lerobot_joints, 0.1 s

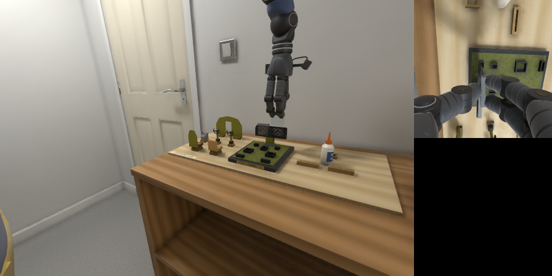R joints 116 30 -122 93 -72 23 -26, 826 -201 153, -4 1 -100, -100 7 4, 2, tips 0 -13 177, 15 11 179, -15 13 178. Torso joints 622. Base. Camera 170 -376 277, 77 56 -30, 57 -82 -7
{"j1.pos": 115.7, "j2.pos": 30.2, "j3.pos": -121.5, "j4.pos": 93.3, "j5.pos": -71.7, "j6.pos": 22.8, "j7.pos": -25.9, "grip.pos": 1, "thumb_x.pos": 0.0, "thumb_y.pos": -12.5, "thumb_z.pos": 176.8, "index_x.pos": 15.2, "index_y.pos": 11.3, "index_z.pos": 178.8, "middle_x.pos": -15.2, "middle_y.pos": 12.7, "middle_z.pos": 177.6, "t1.pos": 621.5, "forward.pos": 0.0, "left.pos": 0.0, "turn_left.pos": 0.0}

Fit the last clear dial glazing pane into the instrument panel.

{"j1.pos": 115.4, "j2.pos": 30.2, "j3.pos": -121.5, "j4.pos": 93.3, "j5.pos": -71.6, "j6.pos": 22.6, "j7.pos": -25.8, "grip.pos": 0, "thumb_x.pos": 0.0, "thumb_y.pos": -2.2, "thumb_z.pos": 172.9, "index_x.pos": 15.2, "index_y.pos": 1.4, "index_z.pos": 175.1, "middle_x.pos": -15.2, "middle_y.pos": 6.3, "middle_z.pos": 175.2, "t1.pos": 621.5, "forward.pos": 0.0, "left.pos": 0.0, "turn_left.pos": 0.0}
